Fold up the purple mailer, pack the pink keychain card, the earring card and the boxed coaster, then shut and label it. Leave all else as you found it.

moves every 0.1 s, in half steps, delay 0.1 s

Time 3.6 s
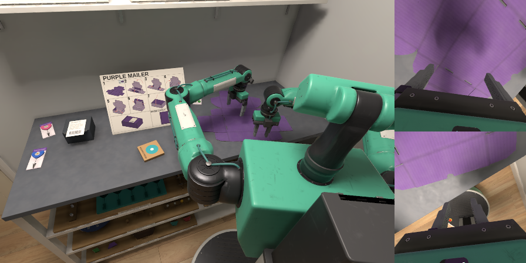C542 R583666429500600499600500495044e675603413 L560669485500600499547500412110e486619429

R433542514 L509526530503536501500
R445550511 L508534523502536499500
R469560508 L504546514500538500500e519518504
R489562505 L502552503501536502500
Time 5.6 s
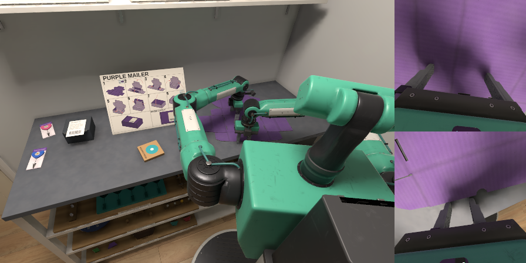C542 R568686436500600499600499496037e657615420 L562686491500600499507499400110e493628430

R501496516503500515500e526516495
R501490516503498527500e550520489
R501492521503488524500e541518490
R502494522506480513500e525510494
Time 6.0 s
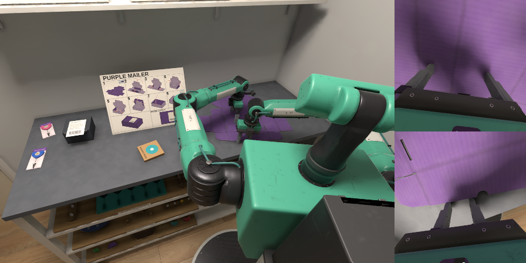C542 R568685437489599498599511499038e662618419 L562686491500600499507499400110e493628430

R501494521516484502500e506492498
R500492519527492497500e500478500
R500488519533496493500e491464501 L502536492
R500484522536500489500e481458503
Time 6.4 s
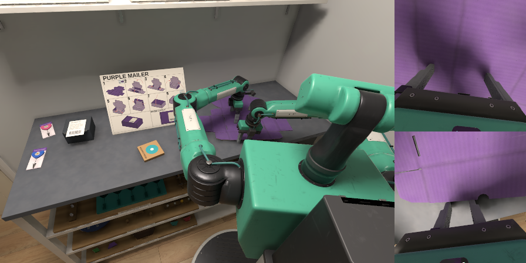C542 R569685437489599506599511511038e665618418 L562686491500600499507499400109e493627430

R498486523534504490500e481468503
R497488525529506493500
R499492524524504497500
R497492525525504498492
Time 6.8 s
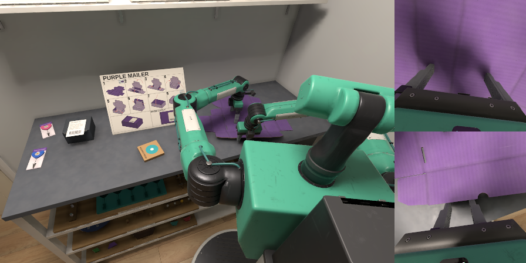C542 R569682439497596527600501508038e660610419 L562686491500600499507499400109e493628430

R498488530531504499500
R496484531534500502489
R498480534535500503500
R498478537535500503490
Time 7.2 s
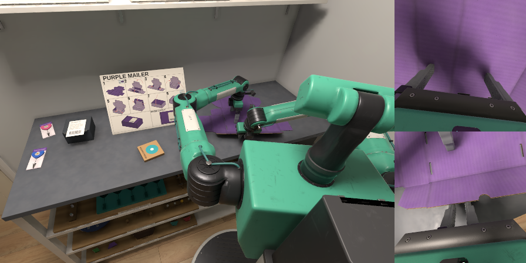C542 R568679444497588548600500506020e659607419 L562686491500600499507499400109e493628430

R499470546533500503500
R497464554530500502490
R497472559
R497488562507500500500
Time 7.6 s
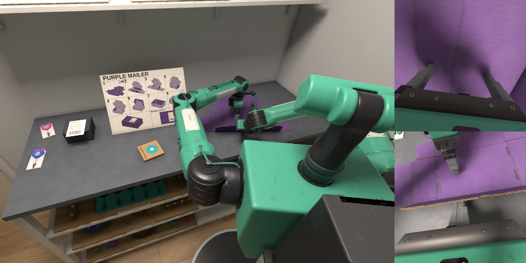C542 R567674454496577563600500507000e658604419 L562686491500600499507499400109e493628430

R497504562
R498518556
R498524544
R500526533
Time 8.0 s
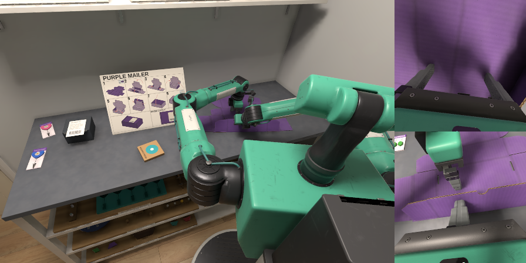C542 R567676465496577564600500507000e656607420 L562686491500600499507499400109e493628430

R500520522
R501514513
R500512512
hold
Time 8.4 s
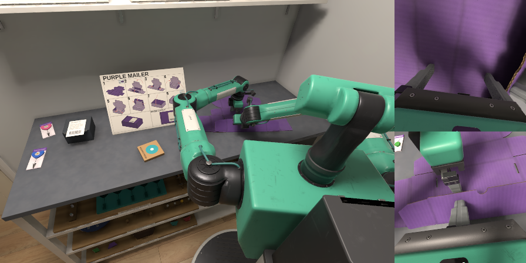C542 R567678467496577564600500507000e656608420 L562686491500600499507499400109e493628430

R501510509
hold
hold
R512498464496500500500
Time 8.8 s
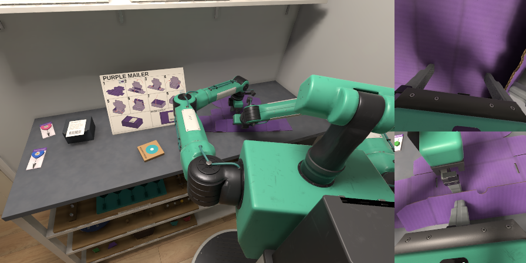C542 R567678467496577564600500507000e656608420 L562686491500600499507499400109e493628430

R525486420490500499500 L503528491
R538480400486502500500 L504490488
R549476407483502499500 L506446484
R573482429483504499500 L506406480504500500497e488450500
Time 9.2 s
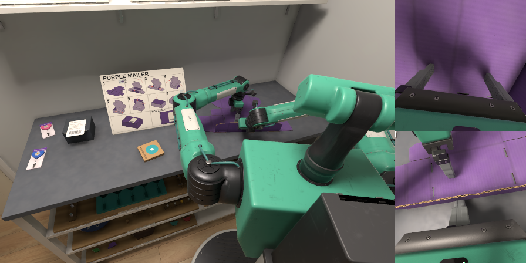C542 R572676452496582558600500506000e661605418 L562685490500600499507499400110e492627430

R597488454484504501500 L507394467507500500483
R609496473482506502500 L509420440513500501500
R612500482482506502500e610496449 L512450416516500502485
R612502485484506501500e605494442 L510472401517500501500
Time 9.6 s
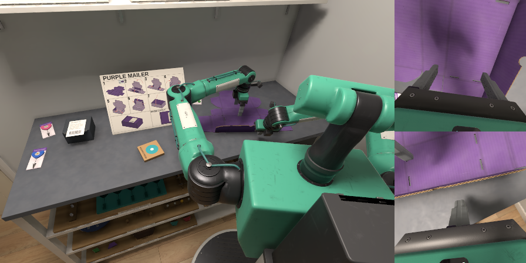C542 R592674443497588547600502503000e680603411 L564666480499600506507506400082e487618429

R611500484484506501500 L509480396519500500485
R612500482484508501500 L509484396520500501500
R605500485484508501500 L510488401518500503486
R572502494487506501500 L509514425514500500500
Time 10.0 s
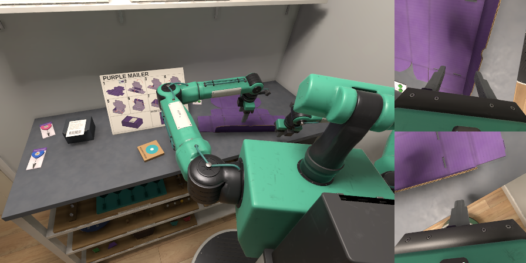C542 R616674439497593537600504497000e702603397 L566662459499598521507521403052e478614426

R537502505488506500500 L505546456510500501491
R516502511490506499500 L501572490
R515502512493506500500 L498576511500500500460e504534502
R519506511494508502500 L498550511
